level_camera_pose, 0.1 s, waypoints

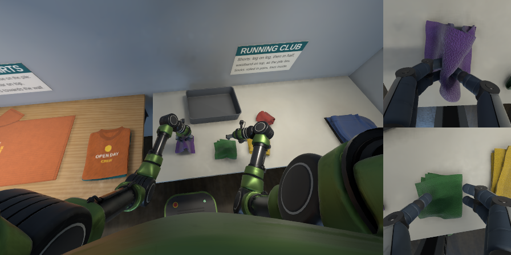R 268 847 389, -3 97 24, 100 4 -5, 51, tips 0 -35 146, 12 34 147, -12 34 147. L -48 877 397, 0 100 1, 100 0 -4, 5, tips 0 11 143, 12 -11 144, -12 -11 145. Base. Camera 1775, 0 87 48, 100 0 0
R567712347497597524600504495051t500500500i500500500m500500500 L488719349500600501600500496005t500500500i500500500m500500500 B500500500

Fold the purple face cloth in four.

L492715349497600500600503494000t500475485i500521490m500521490
